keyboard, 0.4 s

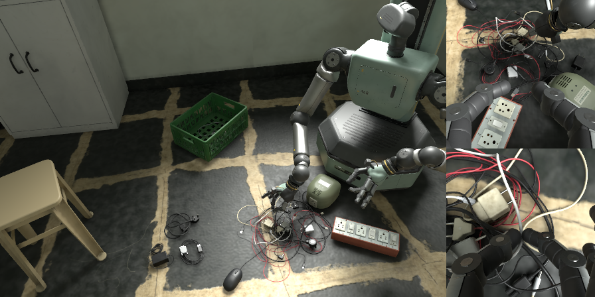R 125 1339 954, -51 84 -17, -38 -4 92, 0, tips 0 -9 147, 23 77 145, 0 9 148, -23 78 145. L 430 1098 877, -77 64 3, 5 1 100, 22, tips 0 21 145, 23 -103 129, 0 -18 146, -23 -103 129. Camera 1405, -7 69 72, 100 9 0

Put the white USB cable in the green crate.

R> a9 r8 w27 q1 L> x1
